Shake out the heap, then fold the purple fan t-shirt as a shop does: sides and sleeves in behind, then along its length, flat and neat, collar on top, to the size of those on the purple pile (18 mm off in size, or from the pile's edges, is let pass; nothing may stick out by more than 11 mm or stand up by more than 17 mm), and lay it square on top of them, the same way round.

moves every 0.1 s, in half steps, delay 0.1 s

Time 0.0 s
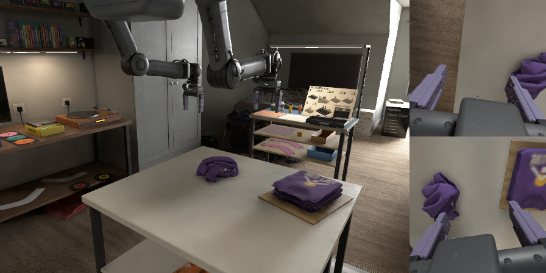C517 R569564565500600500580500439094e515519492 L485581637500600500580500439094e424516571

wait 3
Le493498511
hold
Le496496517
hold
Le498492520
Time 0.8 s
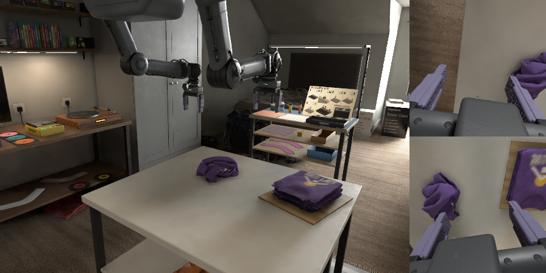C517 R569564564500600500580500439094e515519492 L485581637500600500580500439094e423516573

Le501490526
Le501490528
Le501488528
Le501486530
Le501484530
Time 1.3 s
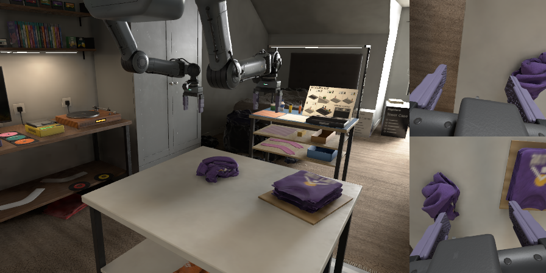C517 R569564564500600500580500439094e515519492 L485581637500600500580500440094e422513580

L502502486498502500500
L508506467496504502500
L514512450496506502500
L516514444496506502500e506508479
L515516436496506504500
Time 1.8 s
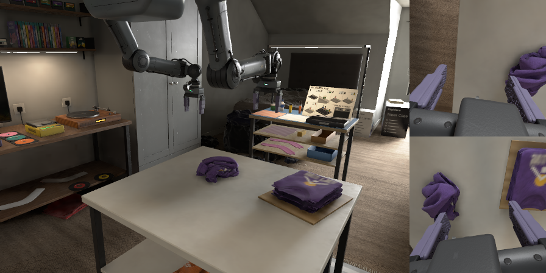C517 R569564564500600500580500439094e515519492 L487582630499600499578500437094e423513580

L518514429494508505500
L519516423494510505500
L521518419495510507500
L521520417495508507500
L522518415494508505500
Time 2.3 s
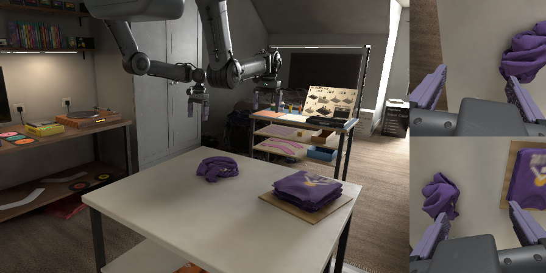C517 R569564565500600500580500439094e515519492 L492586611494600495573501431094e426515572

L521518417494510505500
L521518417494510505500
L521518421494508505500
L519516423494508505500
L516514432494508505500
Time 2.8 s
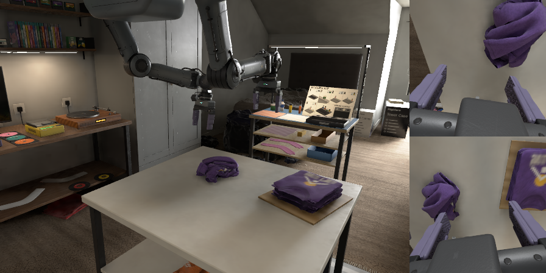C517 R569564565500600500580500439094e515519492 L498591588488599490567501425094e429517563

L515514438494508505500
L514512448496506504500e520494496
L513508456498504502500e520492502
L509504473498502500500e512494501
L503502490498502500500
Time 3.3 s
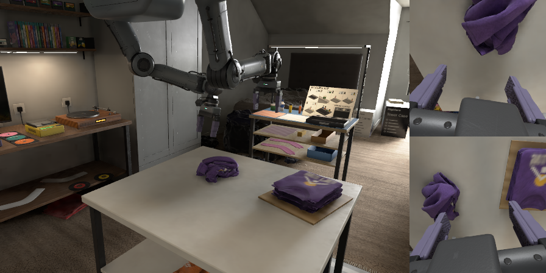C517 R569564565500600500580500439094e515519492 L502595572484598488562501421094e433515560

hold
hold
L496500504501504494460
L495498509501508490460
L493498509501510488460
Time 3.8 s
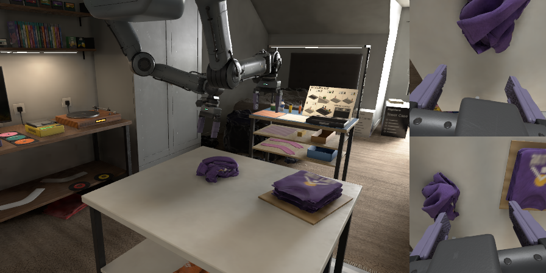C517 R569564564500600500580500439094e515519492 L502595571485598488560499420094e433516560

L495498511502512486463
L493498513502514484500
L492498515504516481500
L492496515504516479500
L492496515502516480500
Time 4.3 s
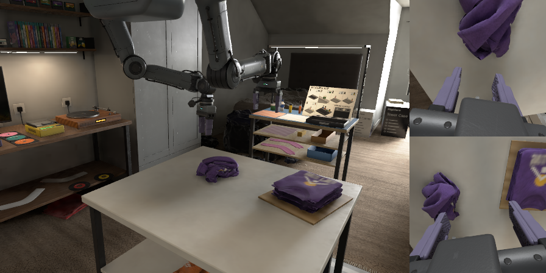C517 R569564565500600500580500439094e515519492 L501594574498600492549493413050e423518563

L492496517504518479500
L492496517503520477500
L490496517503520475500
L490494517503520475500
L490494517503520475500
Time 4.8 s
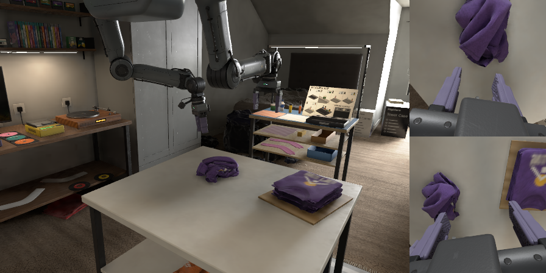C517 R569564565500600500580500439094e515519492 L498593578518598493531488406050e408519570

L490492517503522473500
L488492517503522473500
L490492517505520473500
L490492515505520473500
L490492517503520475500
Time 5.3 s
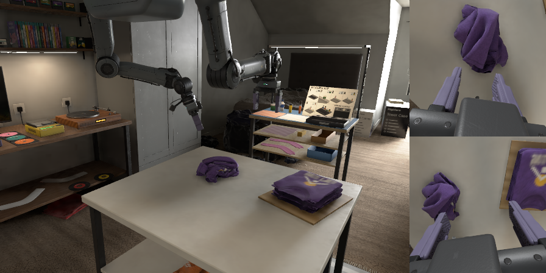C517 R569564565500600500580500439094e515519492 L495591583540591491508487401050e392517577

L490492517503520475500
L490492515503520475500
L487494514503518477500
L492494515504518479500
L491494513504516479500
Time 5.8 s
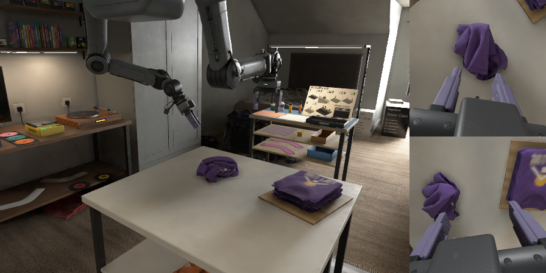C517 R569564565500600500580500439094e515519492 L492589587557581485487491401050e381513581

L491494511502516482500
L491494509502514484500
L493494511502512484500
L493496507502512486500
L493496507503510490500
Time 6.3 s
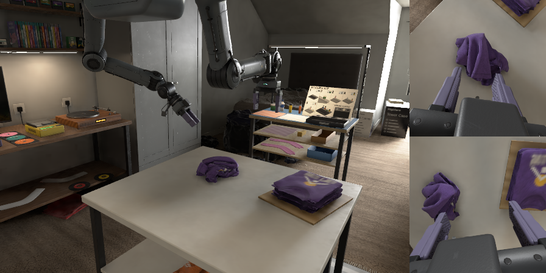C517 R569564565500600500580500439094e515519492 L490587591568570478472498404050e377511583

L496496504501506494500
hold
hold
hold
hold
R500504500 L500504500
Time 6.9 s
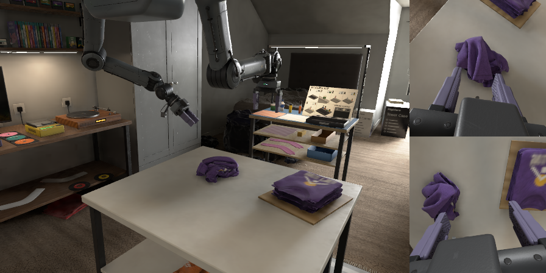C517 R569564565500600500580500439094e515519492 L489586591570567476467500406050e376510585

R500512500e500512500 L500512500e498512502
R500524500e500528500 L500526500e498526502
R500536500e500538500 L500536500e498538500
R500546500e500540500 L500546500e502542500
R500552500e498542498 L500552500e504542498
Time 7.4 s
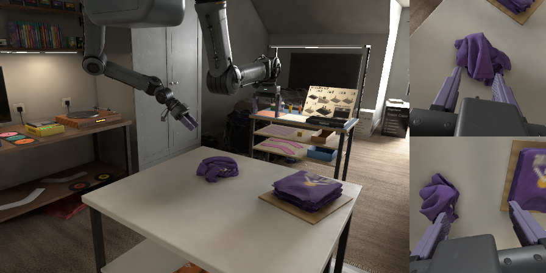C517 R569571565500600500580500439094e515524492 L489593591570567476467500406050e376515585

R500548498e500540498 L500546500e502542500
R500540500e500540500 L500540500e500540500
R500538500e500540500 L500540502e498540500
R500540500e500540500 L500540500e498540500
R500540500e500540500 L500540500e498540500
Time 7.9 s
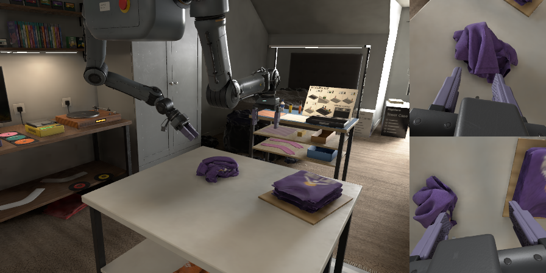C517 R569583565500600500580500439094e515535492 L489606591570567476467500406050e377526585

R500540500e500540500 L500538500e498540500
R500540500e500540500 L500540500e500540500
R500538500e500540500 L500538500e498540500
R500538500e500542500 L500538500e498540500
R500540500e500542500 L500542500e500542500
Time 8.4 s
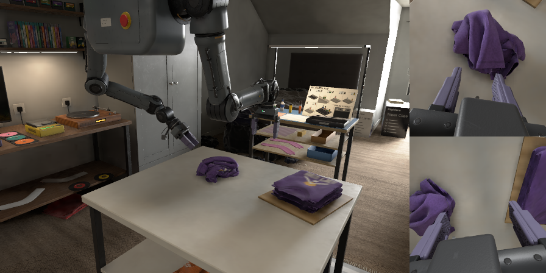C517 R569595564500600500580500439094e515547492 L489617591570567476467500406050e377537585

R498538500e500542500 L500538500e498540500
R500528500e500540500 L500526500e494536501
R500514500e500524500 L500514502e496522500
Le500506500
hold
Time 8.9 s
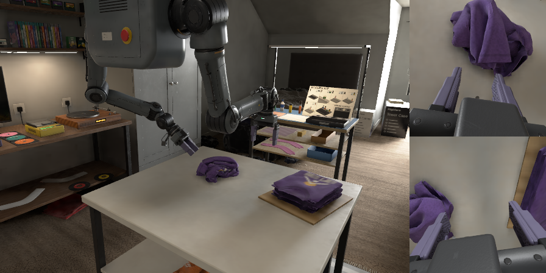C517 R568602564500600500580500439094e515557492 L489624591570567476467500406050e376547585

hold
R500502500
hold
L506504497496496500500
L513512492490492503500
L521522490487488506500
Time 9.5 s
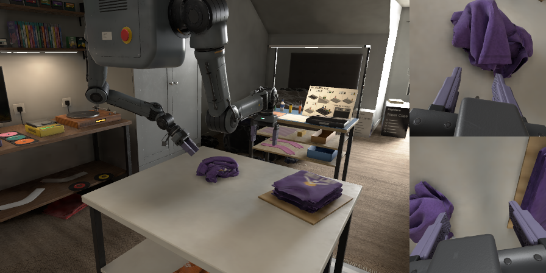C517 R568602565500600500580500439094e515556492 L490625591570567476469498405050e376547584

L527526489485484506500
L531528486483482506500
L532530484481482506500
L533530486481482506500
L531530486483482508500
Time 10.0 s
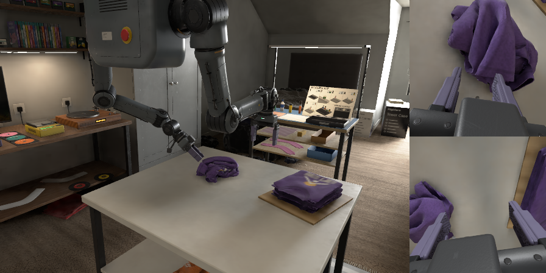C517 R569602565500600500580500439094e515556492 L498632587570566475484480403050e386552580

L525526489485484508500
L521522492487486506500
L515514494490490503500
hold
hold
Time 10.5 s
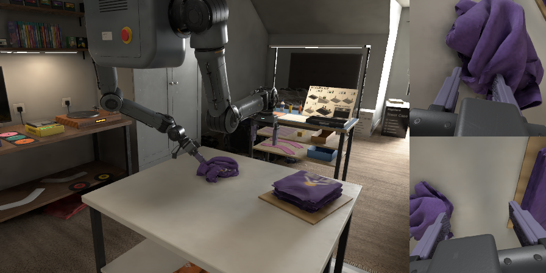C517 R569602565500600500580500439094e515556492 L504638585570567475497468405050e394555576

L498500500500500500475
hold
L500500500
hold
hold
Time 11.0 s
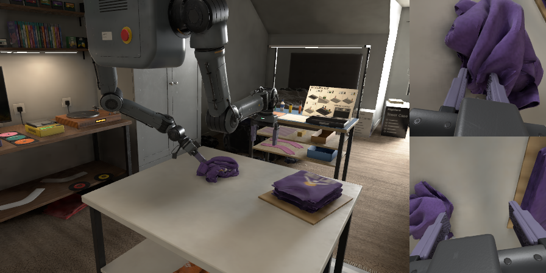C517 R569602565500600500580500439094e515556492 L504638585570567475497468405026e394555576

hold
L500500500502500500475
hold
hold
hold
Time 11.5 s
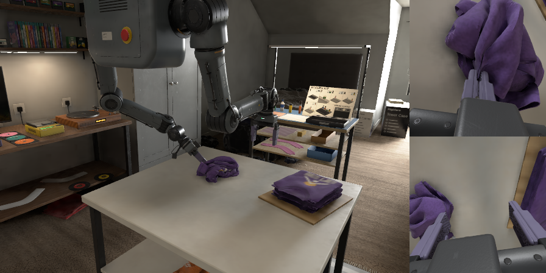C517 R569602565500600500580500439094e515556492 L504638585570567476497469405005e394555576

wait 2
L502482498502500498500
L504462498504500496500
L504448496505498493500
L505440493507498493500
L505432493507498491500
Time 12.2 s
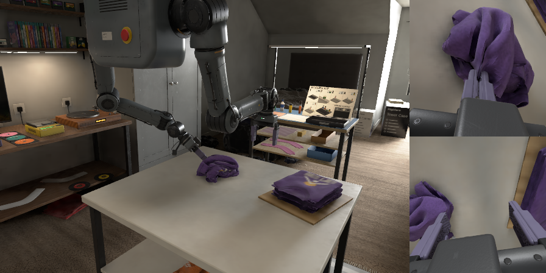C517 R569602565500600500580500439094e515556492 L504630584572566478497472404005e390555575

L507426493509498491500
L507424493509498491500
L507424493509496491500
L505430493509498491500
L505436493507498491500
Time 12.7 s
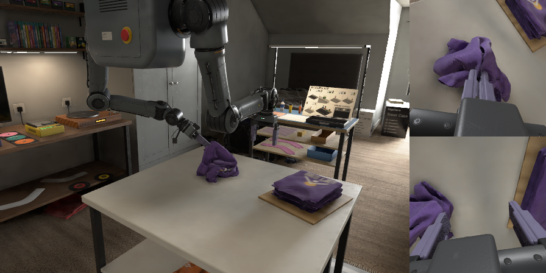C517 R569602565500600500580500439094e515556492 L506610582578561486498480402005e380554573

L506444495505498493500
L506456495505498493500
L504476496
L500492498
hold
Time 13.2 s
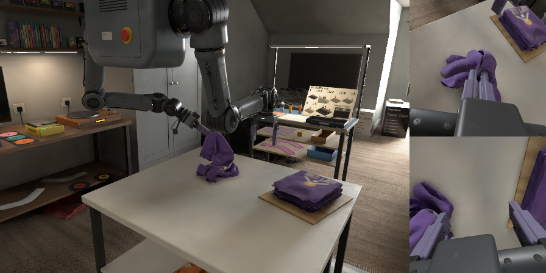C517 R569602565500600500580500439094e515556492 L507597581581557490498485401005e376553572

hold
hold
hold
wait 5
Re495500507
hold
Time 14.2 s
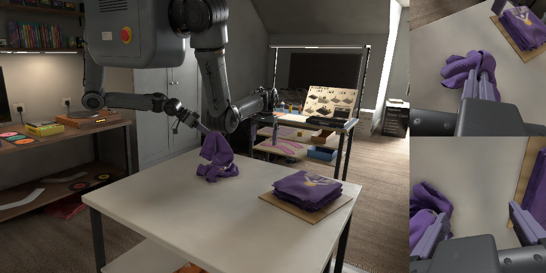C517 R569602565500600500580500439094e515556492 L507597581581557490498485401005e376553572

Re491498513
hold
Re494496519
Re495494523
Re499492522
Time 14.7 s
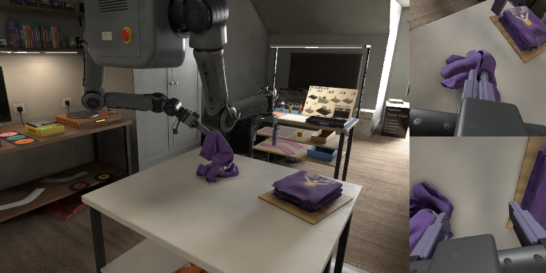C517 R569602564500600500580500439094e513556496 L507597581581557490498485401005e376553572

Re501492522
Re503492524
Re503490526
Re505488526
Re505488528
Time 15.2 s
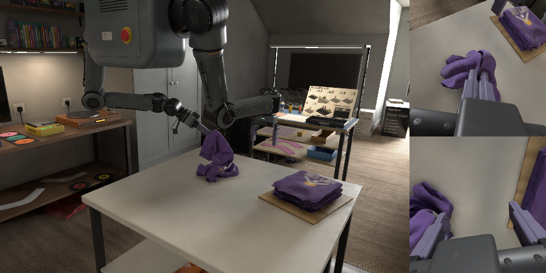C517 R569602565500600500580500439094e513554502 L507597581581557490498485401005e376553572

Re505486530
Re506484532
hold
hold
hold
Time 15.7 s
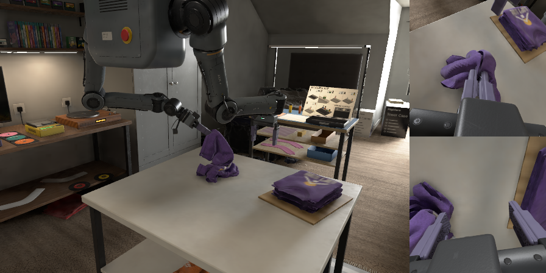C517 R569602565500600500580500439094e514551508 L507597581581557490498485401005e376553572

hold
hold
R500500500507498495500 L502490500502500500500
R498500498515498490500 L504478500502498498500
R495500494517498488500e491526441 L504472498502498498500
R496498496519498486500 L504472498504498498500
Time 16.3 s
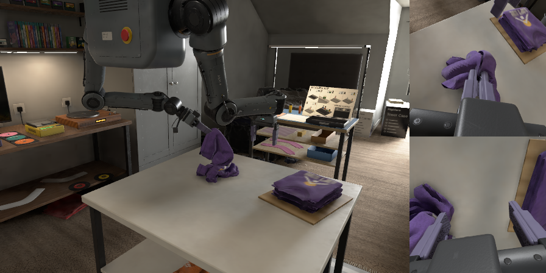C517 R568602565504600506580500440094e513552505 L508595581582557491499486401005e376553572

R496498496520498486500e506526415 L504470500504498496500
R495496494522496485500 L504470500502496496500
R493496491522496485500 L504468498502496498500
R493496489524496485500 L506466497504498498500
R491496489526496483500 L508464497504498496500
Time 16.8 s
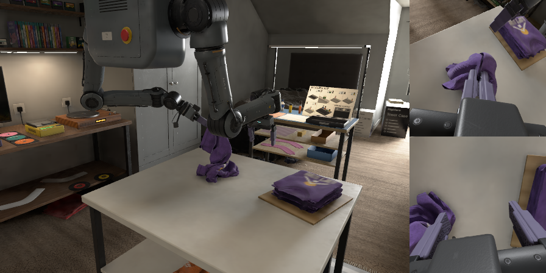C517 R567601563517596524582500442094e517558480 L508586581583555494501488401005e375553571

R488496487526496483500 L506464497504496496500
R486494487526496483500 L506464497504496496500
R486492485526494483500 L506462499504496498500
R486492481526492485500 L506460499502496496500
R486492480523488487500 L506460497502496496500
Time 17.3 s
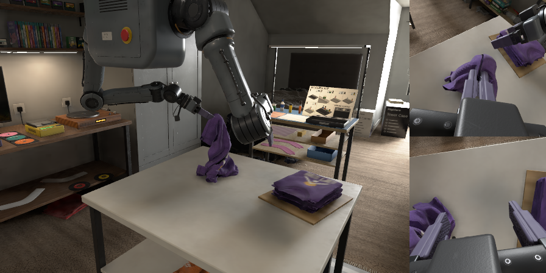C517 R563600560530583546584500446094e533550447 L510576580585552499504492400005e375553571

R481492478517480492500 L504462498504496498500
R479492476514472496500 L506460499504496496500
R477494472512470499500e524454449 L508460499504496496500
R474494469510470499500e525452453 L506460497504496496500
R474494467510468499500 L506460497504498496500
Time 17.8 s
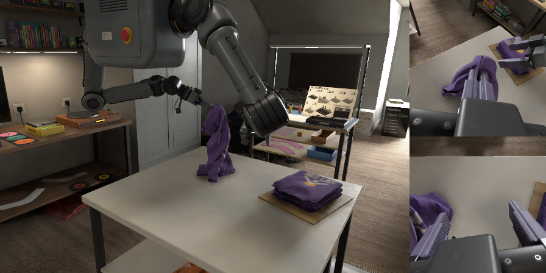C517 R557598553523573565593502464094e539538430 L512565580587549503507494400005e376553571

R472494465510468499500 L506462497504498498500
R472492463510470499500 L506462499504496498500
R473492461508472499500 L504464500504496496500
R471492459508472499500 L504464498504496496500
R471492459508472499500 L506466497504496498500
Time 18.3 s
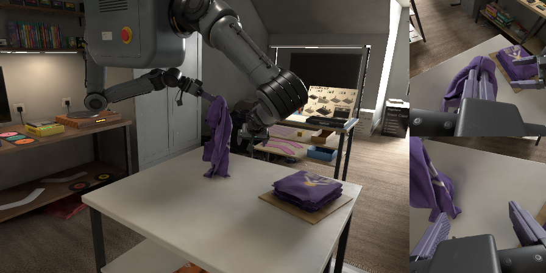C517 R550595543504567575600503493094e545525419 L513555579588546507510496401005e379554571

R473492459508474499500 L506466497
R473494461508476499500 L504468500502498496500
R473494461508476499500 L504468502504496496500
R473494459508476499500 L504470498
R475492461508478499500 L504472498502498498500
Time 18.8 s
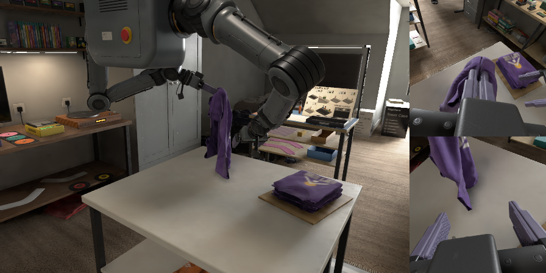C517 R542593532485561578598501518094e549511413 L514546578589544511513499401005e382555571

R478494468506482499500 L504476500502498498500
R486498480502490500500 L502486502502498498500
R495498494502496500500
hold
hold
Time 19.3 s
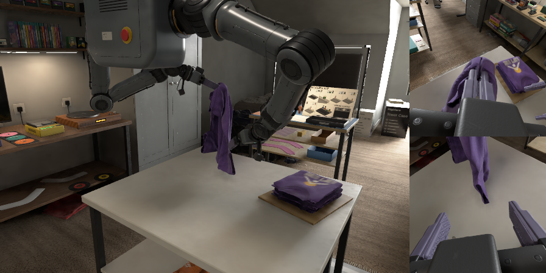C517 R537592525475557578595500531094e553504412 L515541578590542512514500401005e385555571

R502500500
hold
R500498500 L500496500
R500490500e502488502 L500488500e500488504
R500476500e502474502 L500476500e498474504
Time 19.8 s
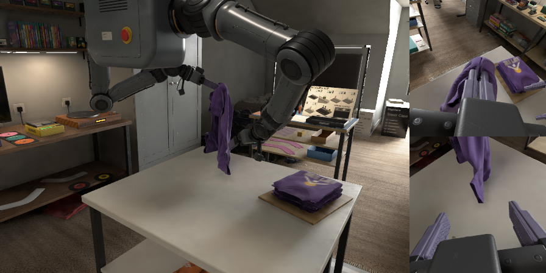C517 R537592525475557578595500531094e553504412 L515541578590542512514500401005e385555572

R500464500e500464500 L500464500e500464502
R500454500e504454500 L500454500e504460504
R500452500e504450502 L500450500e507458505
R500454500e504454500 L500452502e504458504
R500458500e500458500 L498458500e502460500
